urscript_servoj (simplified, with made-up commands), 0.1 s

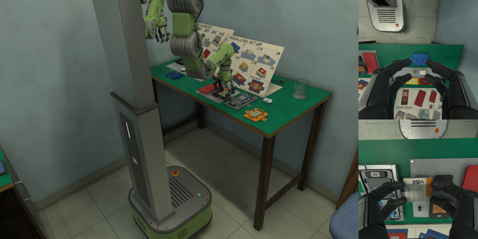R joints -22 -7 30 69 143 112 75, 438 -51 839, 0 0 -100, -2 100 0, 49, tips 18 -33 134, 18 32 134, -18 32 134, -18 -32 134. L joints 41 -33 92 59 107 164 -25, 352 430 1086, 0 -1 -100, 1 100 -1, 29, tips 18 23 146, 18 -23 146, -18 -22 146, -18 23 146. Torso joints 837. Base. Camera -580 -1045 1585, 47 69 -54, 79 -60 -8
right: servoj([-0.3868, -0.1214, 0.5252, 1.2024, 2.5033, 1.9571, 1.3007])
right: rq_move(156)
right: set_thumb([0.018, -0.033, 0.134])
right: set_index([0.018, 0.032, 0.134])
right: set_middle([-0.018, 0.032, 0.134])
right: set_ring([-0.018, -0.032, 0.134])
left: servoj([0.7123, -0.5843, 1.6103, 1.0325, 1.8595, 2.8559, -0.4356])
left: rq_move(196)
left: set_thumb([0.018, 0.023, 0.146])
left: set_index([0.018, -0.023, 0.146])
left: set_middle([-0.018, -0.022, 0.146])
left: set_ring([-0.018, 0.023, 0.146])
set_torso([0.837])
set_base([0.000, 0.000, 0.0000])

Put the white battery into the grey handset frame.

right: servoj([-0.2509, -0.1669, 0.5408, 1.2299, 2.5019, 1.9547, 1.1742])
right: rq_move(187)
right: set_thumb([0.018, -0.027, 0.133])
right: set_index([0.018, 0.024, 0.131])
right: set_middle([-0.018, 0.024, 0.131])
right: set_ring([-0.018, -0.024, 0.131])
left: servoj([0.7120, -0.5831, 1.6088, 1.0328, 1.8595, 2.8552, -0.4349])
left: rq_move(195)
set_base([0.000, 0.000, 0.0001])
